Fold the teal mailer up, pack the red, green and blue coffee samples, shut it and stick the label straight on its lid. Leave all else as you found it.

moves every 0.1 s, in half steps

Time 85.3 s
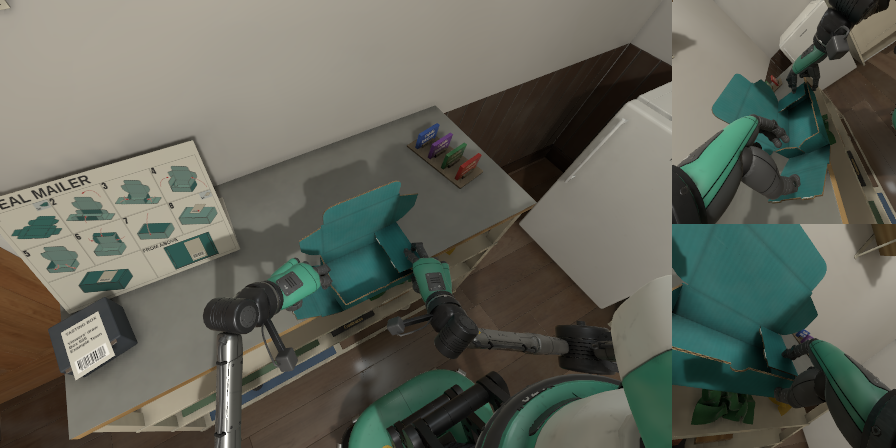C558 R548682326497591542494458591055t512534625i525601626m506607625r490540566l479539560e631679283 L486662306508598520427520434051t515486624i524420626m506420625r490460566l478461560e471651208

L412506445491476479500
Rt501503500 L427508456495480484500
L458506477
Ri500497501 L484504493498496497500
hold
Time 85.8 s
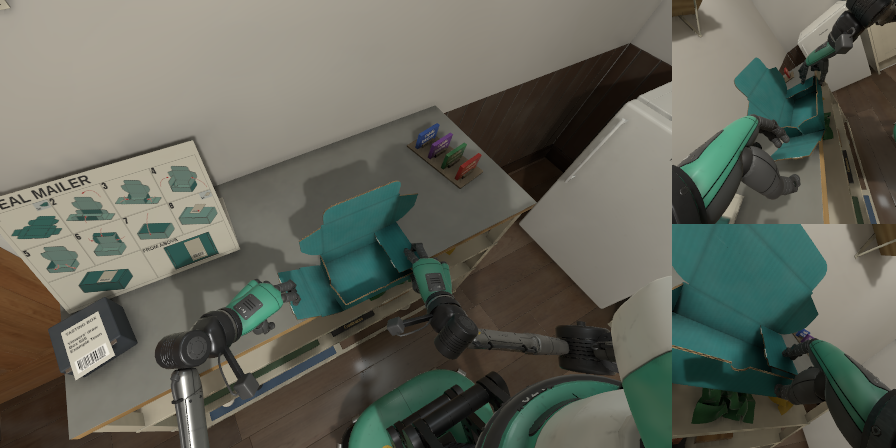C558 R548682326497591542494458591052t513537625i525603625m506607625r490540566l479539560e631679283 L474663299516597519438525426051t515486624i524420626m506420625r490460566l478461560e471649198

Ri500497501
hold
hold
Ri500498501
L501502502
hold
hold
L500500503
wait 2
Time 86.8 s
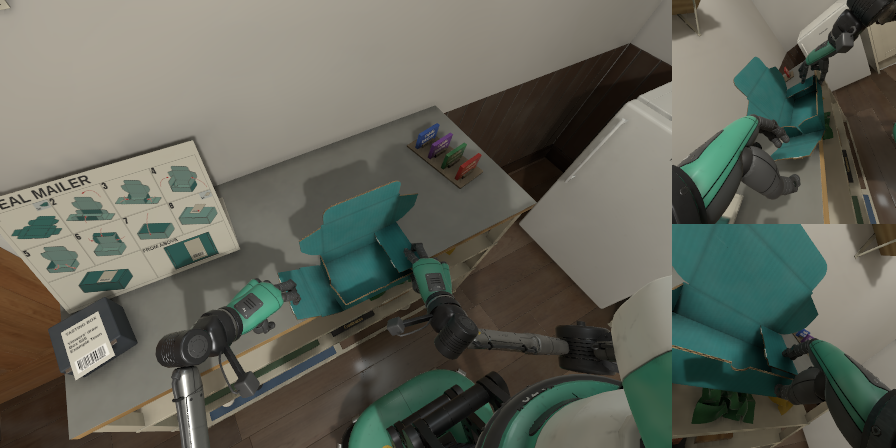C558 R548682326497591542494458591052t513537625i524602625m506607625r490540566l479539560e631679283 L474664299516597518437524426051t515486624i524420626m506420625r490460566l478461560e471649199

R501508502 L491514505509500493500
L482528507519498485500
R501510502 L474548500527494479500
L470558491528490478500
L471566480526480482500
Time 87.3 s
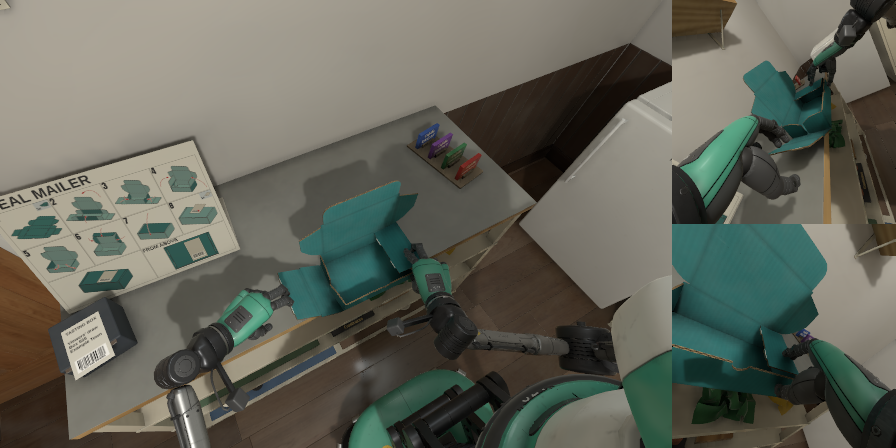C558 R548682326497591542494458590053t513537625i524603625m506607625r490540566l479539560e632679283 L470671299527590534444544429051t515486624i524420626m506420625r490460566l478461560e478657196

L474562474520472487500
L484554480512474490500
Ri500499500 L497544490506482495500
L514528504
L527510514498500501500
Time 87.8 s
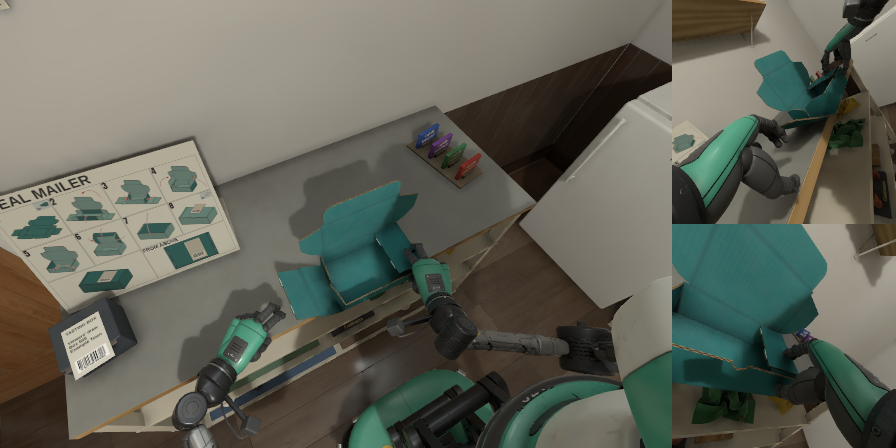C558 R548682326497591542494458590053t513537625i524603625m506607625r490540566l479539560e632679283 L468683296526583549461555427051t515486624i524420626m506420625r490460566l478461560e491665189

Rm500499500 L533486522491510505500
L531468526485520510500
L533460532482528512500
R502506503 L537462537481532515500
Ri501500500 L542468540481534515500
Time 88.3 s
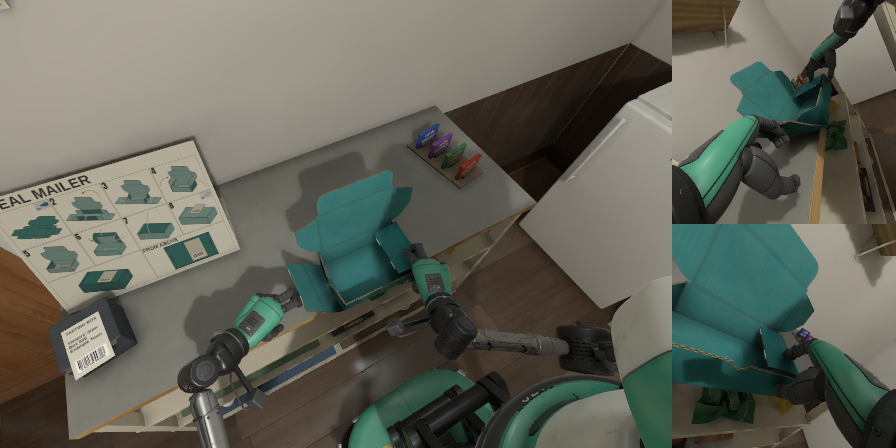C558 R548682326497591542494458591052t513537625i524602625m506607625r490540566l479539560e632679283 L476677303527590534444543429051t515486624i524420626m506420625r490460566l478461560e481660197

L544470542484536515500i500499500
L544470542489538512500
L542470543493540508500
L545476546497542502500
L547480547500540500500
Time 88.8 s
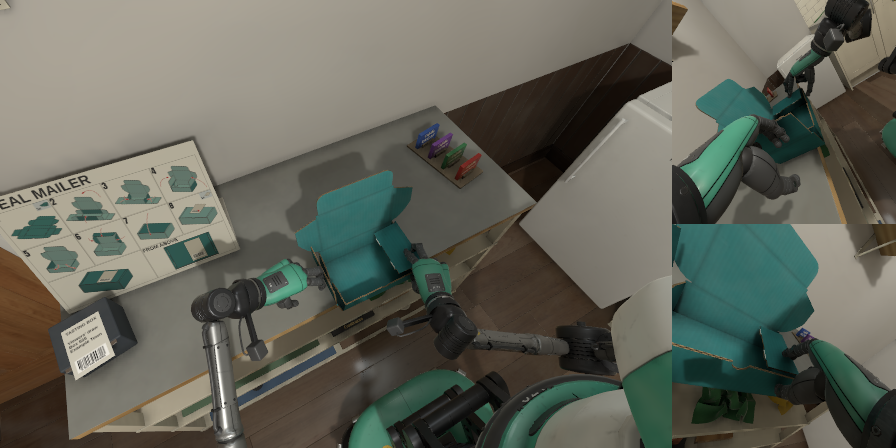C558 R548682326497591542494458591052t513537625i525602625m506607625r490540566l479539560e632679283 L487671312526595516420531449051t515486624i524419626m506420625r490460566l478461560e474655219

L544484536502524499500
L540486524m500498501
L537498517500500500500
L537508517
Ri500499500 L535520518
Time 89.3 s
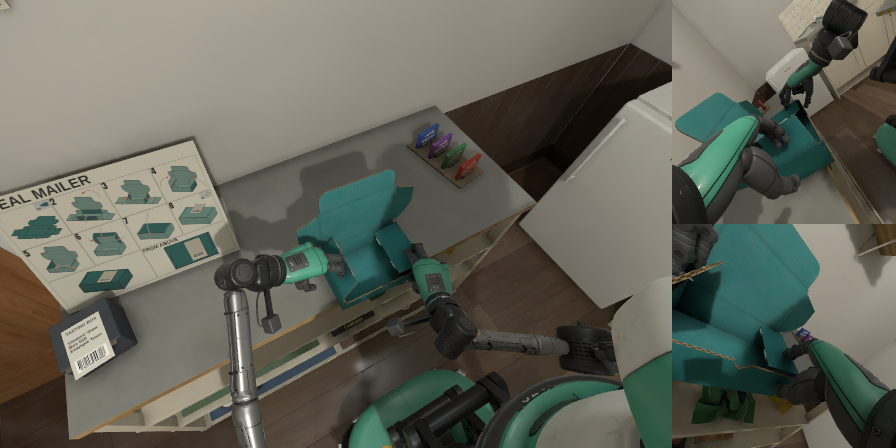C558 R548682326497591542494458591053t513537625i524603625m506607625r490540566l479539560e632679283 L497669319528595513415531458050t515486624i524421625m506421626r490460566l478461560e476656228

Rm500498501 L531528516501500502500i500499500
L527534512502500506500i500498500m500498500
L522536508504500512500
L514536504509500521500
Rm500499500 L506538501514498527500i500498500
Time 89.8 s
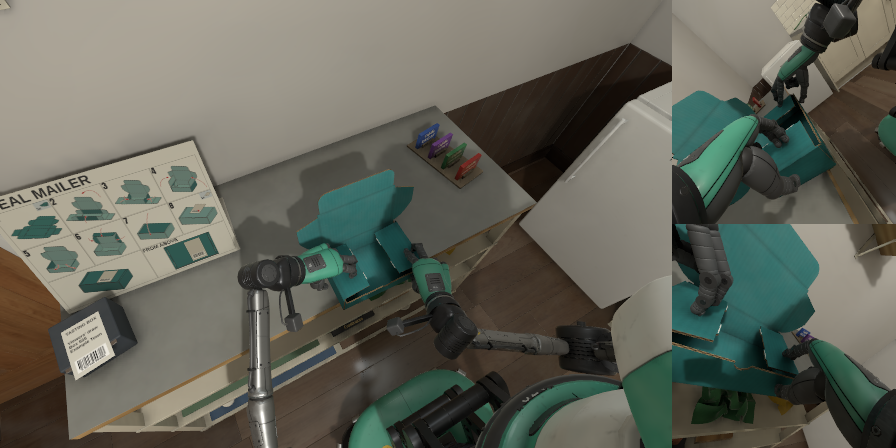C558 R548682326497591542494458591052t513537625i524602625m506607625r490540566l479539560e632679283 L503676322520596517412526459052t515486624i524420625m506419625r490460566l478461560e478658228

L499534496518496532500
L495532491519496533500
Rm500498500 L491526489520496535500m500501499
L491522489519494533500i500501500
L490516490517494530500i500502500m500501500
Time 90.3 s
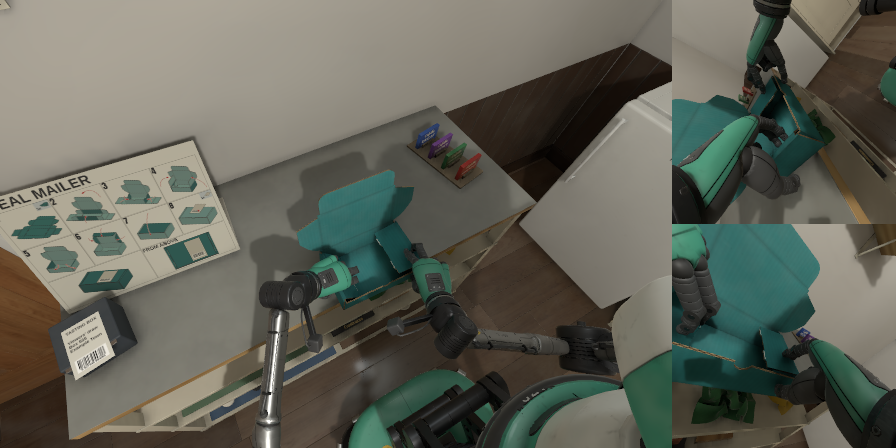C558 R548682326497591542494458591052t513538625i524602626m506607625r490540566l479539560e632679283 L501683321493594533409507458053t515486624i524417625m506419625r490460566l478461560e477659218

L490512490513494523500i500503500
L492506493508496514500i500504500
hold
Li500504500
Li500505501
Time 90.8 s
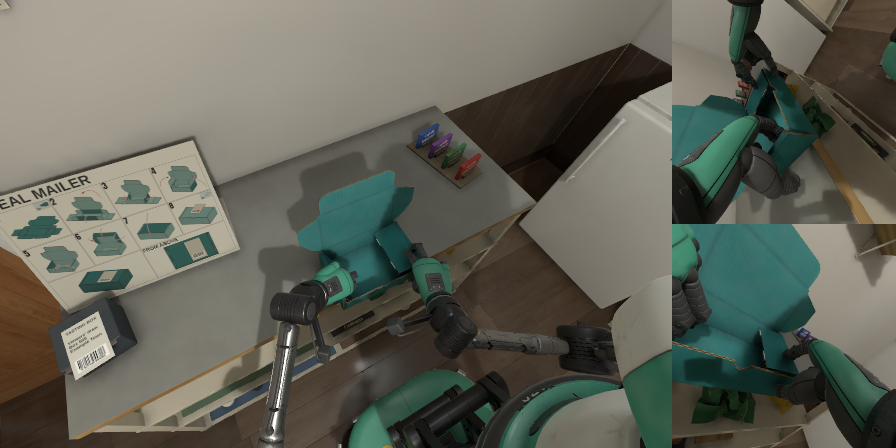C558 R548682326497591542494458591052t513538625i524602626m506607625r490540566l479539560e632679283 L500684320482590538410500456053t515486624i524418625m506419625r490460566l478461560e477659213

hold
Li500505500
hold
Li500503499m500501500
L498502501t500495500i500501500m500505500
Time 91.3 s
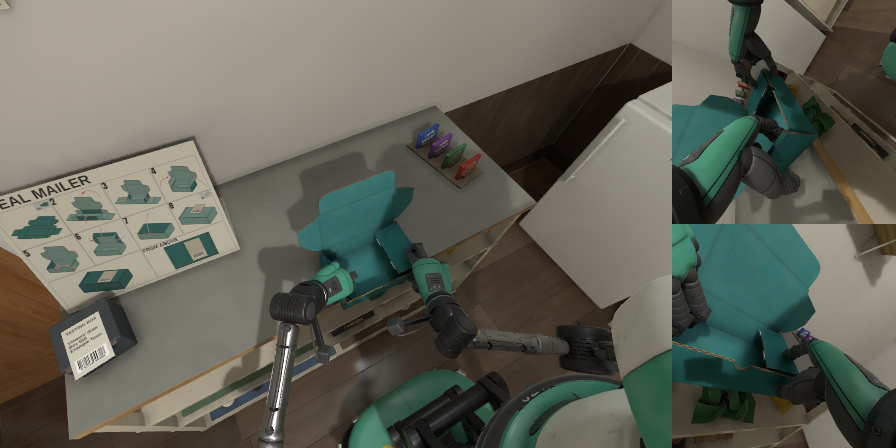C558 R548682326497591542494458591052t513538625i524602626m506607625r490540566l479539560e632679283 L500684320482591538410500456052t515486624i524419626m506420625r490460566l478461560e477659213

L501502502i500500499m500505500
L502502503i499500500m500501500
Rm500498501 L504502502t500496500i499500500m500499500
L504502502i500500501
L504502502t500497500
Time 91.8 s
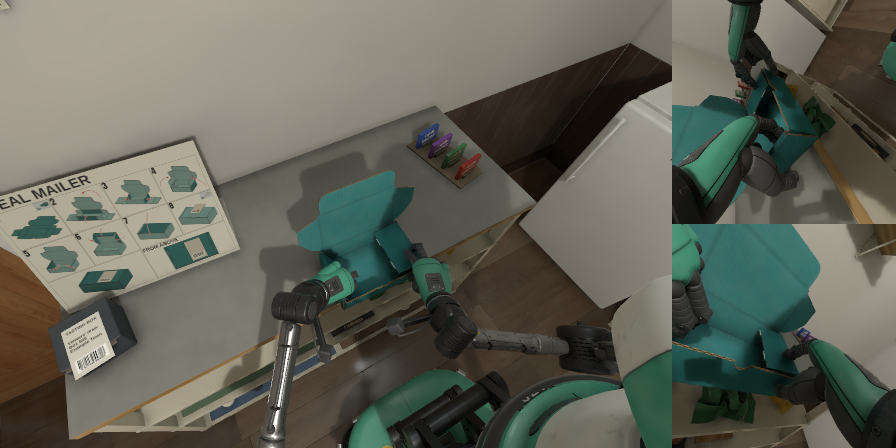C558 R548682326497591542494458591052t513538625i524602626m506607625r490540566l479539560e632679283 L500684320481591538410500456046t515480624i523418625m506420626r490460566l478461560e477659213

L504504502t500497500i501500500
L504504502t500497500i500499499
L506502501t500497500
Rm500497500 L504502502t500497500
Ri500501500 L504502502
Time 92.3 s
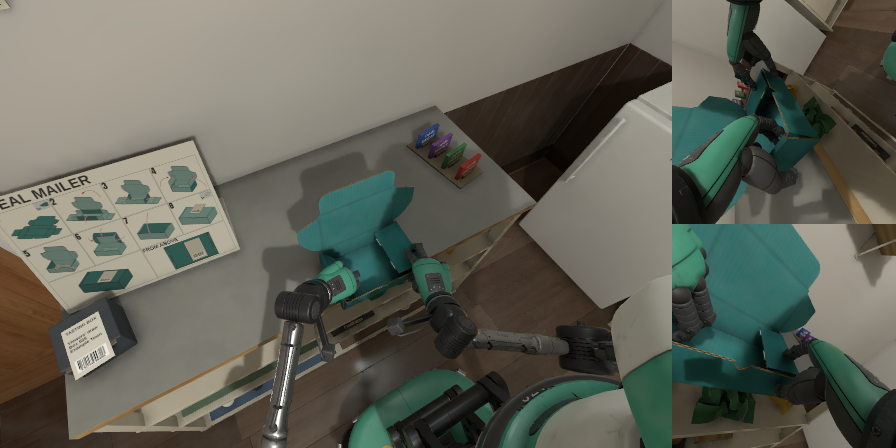C558 R548682326497591542494458591052t513538625i524602626m506607625r490540566l479539560e632679283 L501685320481591538410500456043t515476624i523416625m506420626r490460566l478461560e478660214

L503502500t500498500
L503502500t500498500
L503502500t500498500
Lt500498500
Ri501500500m500498501 L501500502t499498500
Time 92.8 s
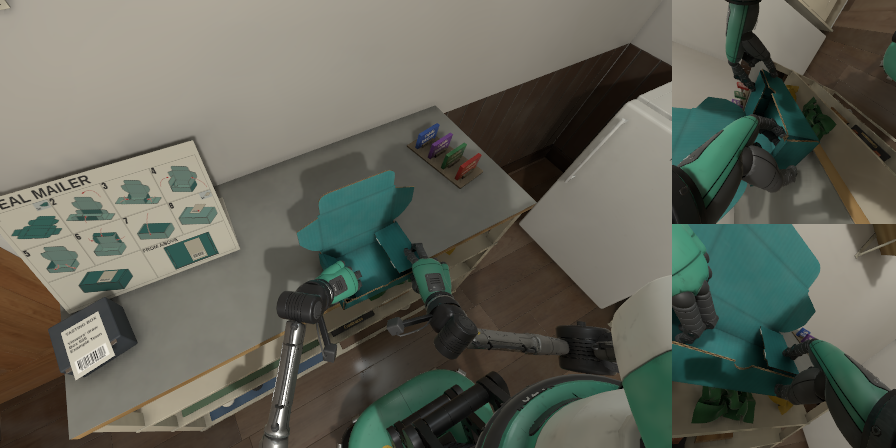C558 R548682326497591542494458591053t513538625i524604625m506607624r490540566l479539560e632679283 L502685320482591538410500456040t516473624i523416625m506420626r490460566l478461560e478660214

Lt499498500
Lt500498500
Lt500498500
Lt500498500
Lt500498500
Lt500498500
hold
Lt500499500
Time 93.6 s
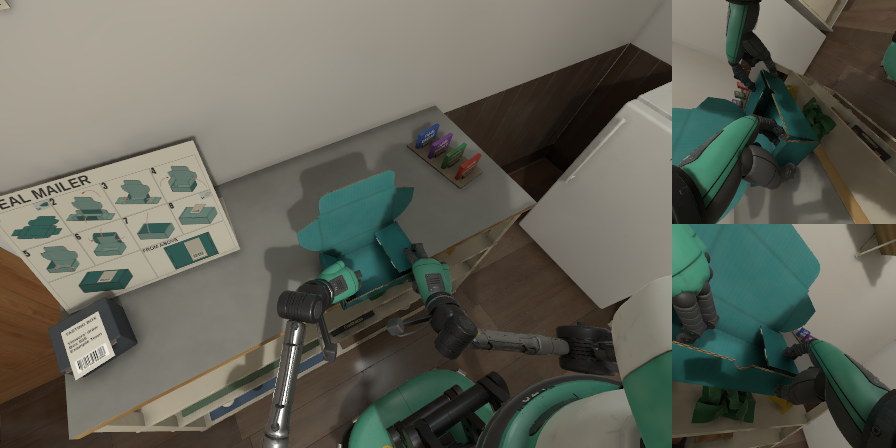C558 R548682326497591542494458591053t513538625i525604625m506607625r490540566l479539560e632679283 L502685321482591538410500456035t515468624i523416625m506420626r490460566l478461560e478660214

Lt500499500
Lt500499500
Lt500499500
Rm500498500 Lt500501501
Lt500496498i500505500m500504499r500500499l500499499
Lt500496498r500500498l500499498
Lt500495498i500505500m500505499
Rm500499501 Lr500500498l501500498
Lt500496499i500504500r500500498
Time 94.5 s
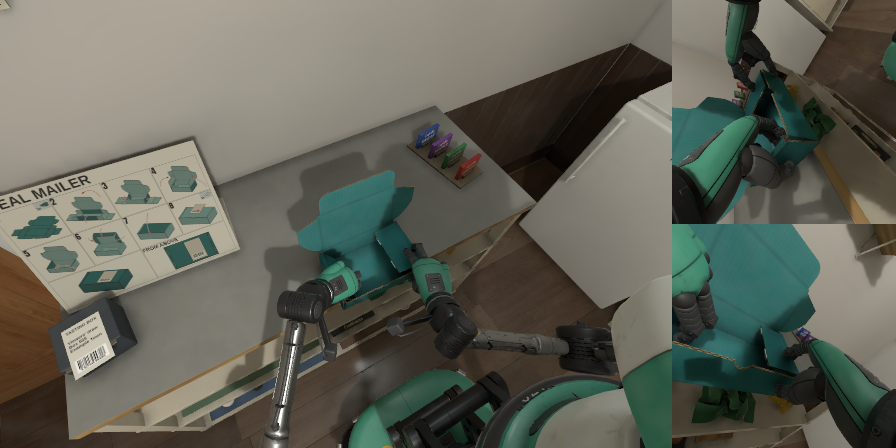C558 R548682326497591542494458591053t513538625i525604625m506607624r490540566l479539560e632679283 L502685321481591538410500456029t515465623i524419625m506424625r490460564l478460558e478660214

Lt501494498m500503499l501500498
Ri500499500 Lt501493498i500504500m500503499r500499498
Lt501492498m500504499
Lt501492498i499504500
Lt501491497i499505499m500504499r500500499l500499499
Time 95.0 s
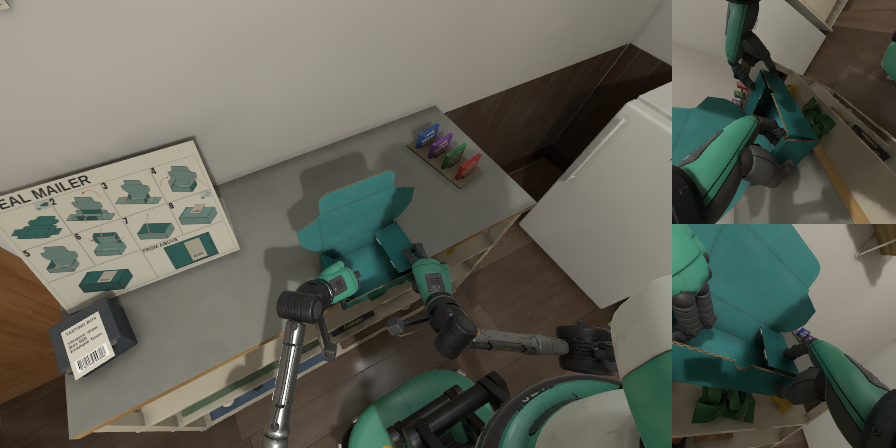C558 R548682326497591542494458591053t513538625i524603625m506607625r490540566l479539560e632679283 L502685321481591538410500456024t516463623i524422625m506426624r490459562l479460556e478660214

Lt501489496i499505499m500505499
Ri500499500 Lt501488496i500505499r500500499
Lt501487496m500505500l500500499
Lt501487496i500505500r500499499
Rm501498500 Lt501487495i500505500m500506499
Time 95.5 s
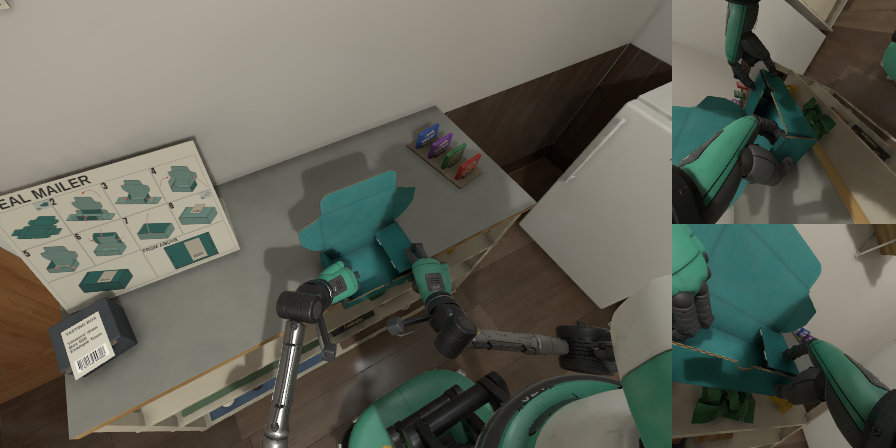C558 R548682326497591542494458591052t513538625i524602625m506608625r490540566l479539560e632679283 L502685321481591538410500456017t516459622i523426624m506429625r490459560l479460554e478660214

Lt501486495i500506500m500508498r500500499
Lt501485494i500506499m500509497l500500499
Rm500498500 Lt501484493i499507498r499500499
Lt502482492i499508498m499509497
Lt502481492m499510497r500499499
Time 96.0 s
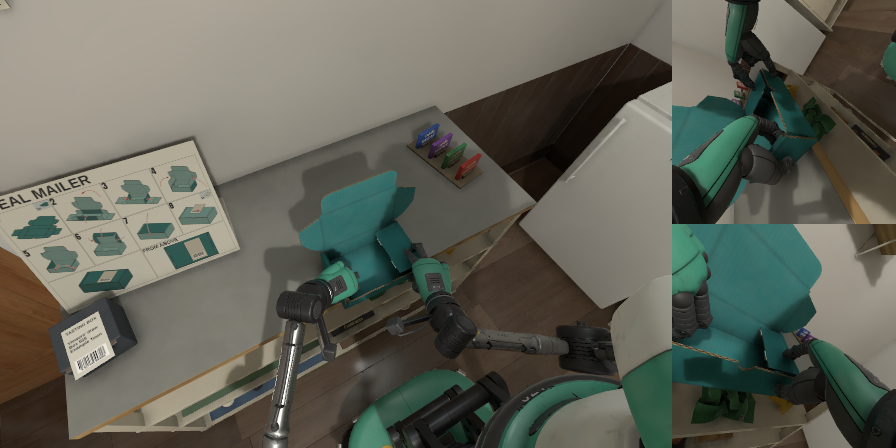C558 R548682326497591542494458591052t513538625i524602625m507607625r490540566l479539560e632679283 L502685321481591538410500456013t516458622i523429624m506431624r490458559l478460553e478660214

Lt502480491l500499499
Lt502479491i500508499m500510497r500499499
L501498502500502500500t502479490i499508498m500511496r500500499
L501498502500502497500t502479490i499509498m500511496
L501500502502502496500t502479490i499509498m499512496r500500499
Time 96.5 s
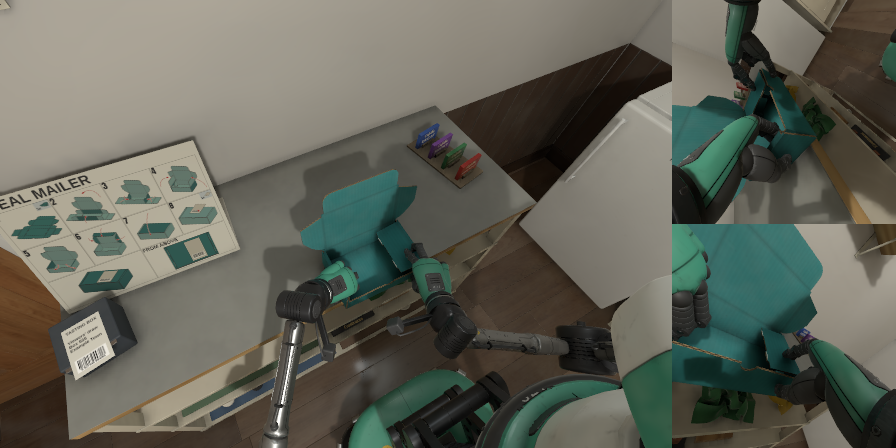C558 R548682326497591542494458591052t513538625i523601626m506607625r490540566l479539560e632679283 L502685321482591538410500457005t516453621i523433624m506434624r490458558l478459552e478660214

Ri501500500m500498501 L502500499503502495500t503480490i500508498m499512496l501500499
L502500499502504493500t503479489i499509497m499513495r500499499
L500498500502504493500t503477488i499510497m500514495
L498498501504504492500t502480490i499508498m500512495r500499499l500499499
L498498501504502492500t503477488i499510498m499514495
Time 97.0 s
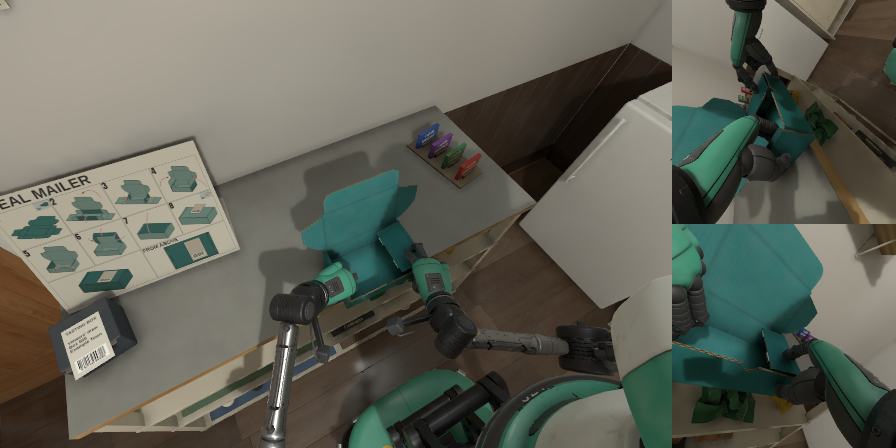C558 R548682326497591542494458591052t513538625i524601626m506607625r490540566l479539560e632679283 L502685320488591541409506460004t516452621i523434624m507434624r490457557l479458551e478660213

Ri501501500 L500500500504502492500i499510497m499514494
L500500500504504492500i499511497m499515494
L500500500504504492500
L498498501503504495500
Ri501500500m500497501 L500500500502502496500
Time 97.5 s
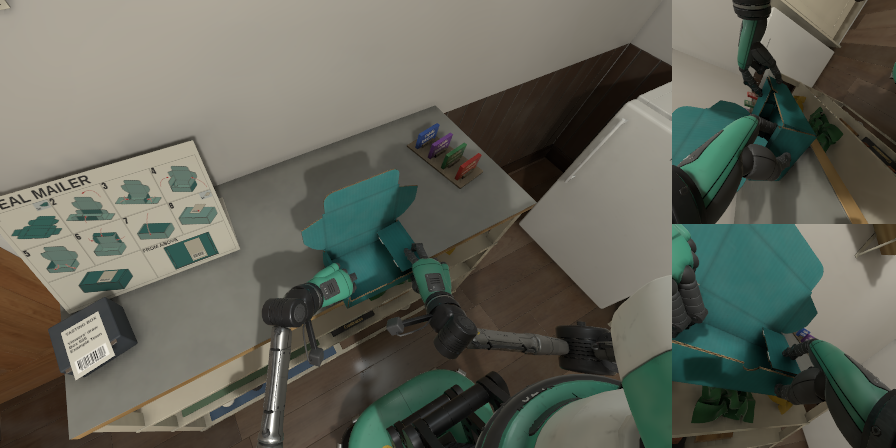C558 R548682326497591542494458591053t513538625i524603625m506608625r490540566l479539560e632679283 L502685320495590544408513463003t516452621i523433624m506434625r490457556l478458551e479661212

L500500500502502496500
Ri501500500 Lt502479489r499500499
Lt501486494i499508498m500512495
Ri500501500 Lt502483492i499510497m500514494
Lt501487494i500507497m499512495
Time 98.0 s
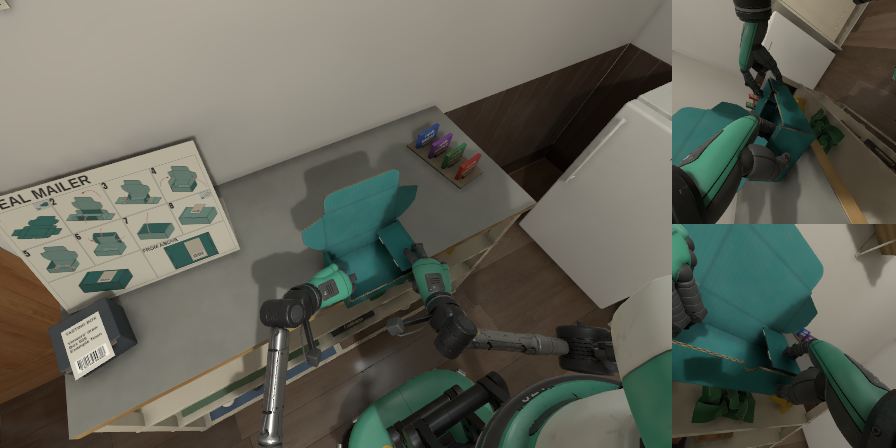C558 R548682326497591542494458591054t513538625i525604625m506608625r490540566l479539560e632679283 L502686320497589545408515464004t516452622i523433625m507434625r489457556l478458551e479661211

Lt501487494i500507498
Rm501496500
Li499507498
L500498500t502484492i499509497m500513494
Rm501497501 Lt502481491i499511497m500515494
hold
Lt501488495i499507498m500512495
hold
Ri500499500
Rm501498500 Lt501487494
